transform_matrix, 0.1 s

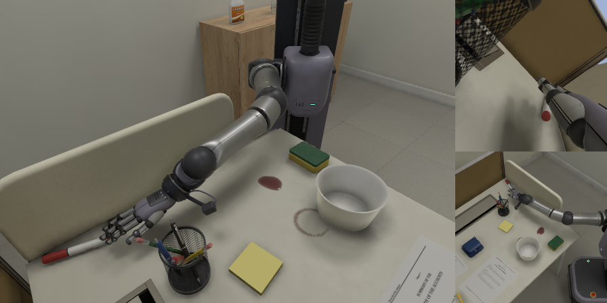R 698 -396 751, 20 -25 -95, 53 -79 32, 25, tips 46 87 63, 22 120 82, 4 128 86, -15 121 82. Camera 1034 -151 1262, -78 -13 -61, -12 99 -5
matrix: 0.824 0.530 0.203 0.698 0.567 -0.785 -0.250 -0.396 0.027 0.321 -0.947 0.751; gripper: 0.025; thumb: 0.046 0.087 0.063; index: 0.022 0.120 0.082; middle: 0.004 0.128 0.086; ring: -0.015 0.121 0.082

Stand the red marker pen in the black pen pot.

matrix: 0.817 0.522 0.246 0.697 0.575 -0.773 -0.270 -0.418 0.049 0.362 -0.931 0.741; thumb: 0.047 0.087 0.063; index: 0.022 0.119 0.082; middle: 0.004 0.129 0.086
